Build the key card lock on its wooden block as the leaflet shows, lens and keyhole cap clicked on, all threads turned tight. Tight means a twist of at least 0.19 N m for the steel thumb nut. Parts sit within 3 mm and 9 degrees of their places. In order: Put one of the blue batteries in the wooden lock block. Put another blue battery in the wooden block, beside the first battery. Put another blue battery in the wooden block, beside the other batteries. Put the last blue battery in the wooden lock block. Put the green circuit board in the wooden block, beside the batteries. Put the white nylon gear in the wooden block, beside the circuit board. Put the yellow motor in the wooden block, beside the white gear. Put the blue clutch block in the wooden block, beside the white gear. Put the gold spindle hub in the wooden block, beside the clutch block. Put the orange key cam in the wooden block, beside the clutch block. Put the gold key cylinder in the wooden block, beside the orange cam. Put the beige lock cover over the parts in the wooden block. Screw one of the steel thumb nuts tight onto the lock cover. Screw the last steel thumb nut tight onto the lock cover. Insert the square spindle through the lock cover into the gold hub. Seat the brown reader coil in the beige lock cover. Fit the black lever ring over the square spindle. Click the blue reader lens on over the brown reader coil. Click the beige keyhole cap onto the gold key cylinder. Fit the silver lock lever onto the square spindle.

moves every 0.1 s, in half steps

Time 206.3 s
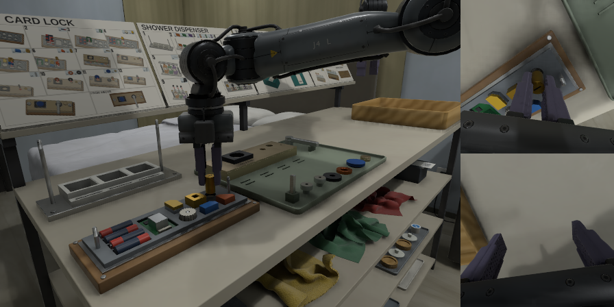C517 R621519529500600500427500432094e687420523 L485558384500600500600500497018e568491365

L498508501
L500512500
L500510500
L500508500
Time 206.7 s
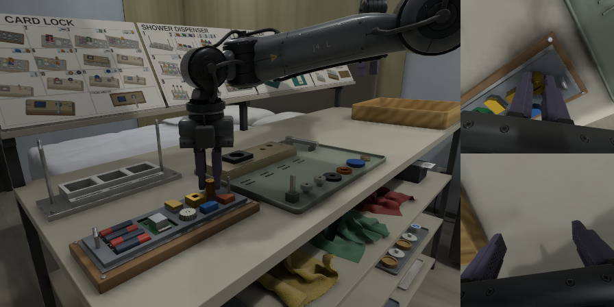C517 R621519529500600500427500432094e687420523 L485560384500600499600500497018e569491366

hold
hold
L501502502500500500510
L501502502500500500507
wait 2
